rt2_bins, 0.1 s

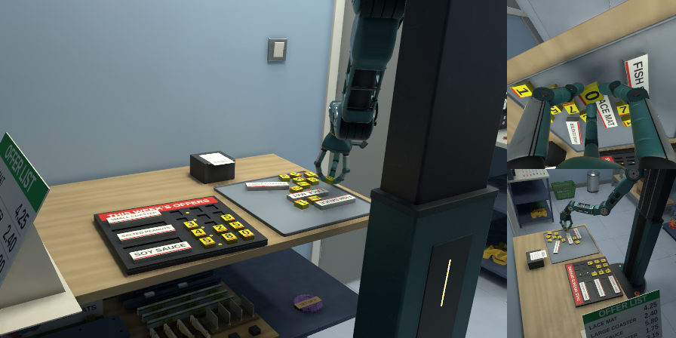R 480 -287 838, 4 8 -100, -63 78 3, 29, tips 0 -23 152, 19 11 151, -20 12 152. Base. Camera -674 781 1377, 79 -52 -32, -54 -84 5

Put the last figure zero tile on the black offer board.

0 139 145 132 146 122 111 231 128 128 128 128 128 128 128 128 128 128 128 128
